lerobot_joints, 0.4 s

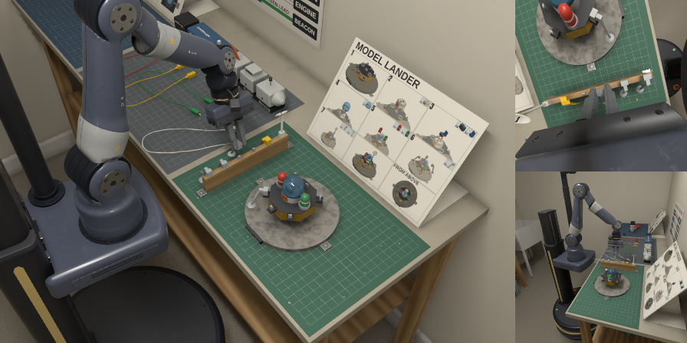R joints -14 22 107 -24 55 111, 410 12 111, 4 -33 -94, -99 -14 0, 14. Torso joints 475. Base. Camera -36 -890 1096, 33 59 -74, 87 -49 -1
{"j1.pos": -14.1, "j2.pos": 22.2, "j3.pos": 107.2, "j4.pos": -23.8, "j5.pos": 55.4, "j6.pos": 110.7, "grip.pos": 13, "t1.pos": 474.6, "forward.pos": 0.0, "left.pos": 0.0, "turn_left.pos": 0.0}

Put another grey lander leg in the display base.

{"j1.pos": -10.7, "j2.pos": 14.9, "j3.pos": 97.8, "j4.pos": -19.9, "j5.pos": 71.3, "j6.pos": 105.3, "grip.pos": 0, "t1.pos": 474.5, "forward.pos": 0.2, "left.pos": 0.0, "turn_left.pos": 0.0}
